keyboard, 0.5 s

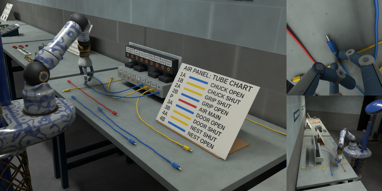R -351 568 1750, 1 100 -1, 93 -2 -36, 29, tips 0 29 102, 17 9 146, -17 10 146. Base. Camera 609, 1 36 93, 100 -2 0

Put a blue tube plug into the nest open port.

> a4 r2 i9 q32 j3 x1
